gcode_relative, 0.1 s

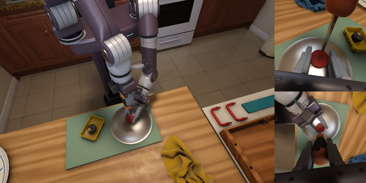R 467 -104 233, 1 0 -100, 99 12 1, 32. L 469 -108 69, 44 -74 -51, -86 -52 0, 40. Base. Camera 768 -190 693, -54 24 -81, 47 88 -5

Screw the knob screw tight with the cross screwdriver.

T1 G91 G1 X0.9 Y-0.4 Z-0.1 A0.2 B0.2 C-12.5 S0.0
T2 G91 G1 X0.0 Y0.0 Z0.0 A0.0 B0.0 C0.0 S30.2
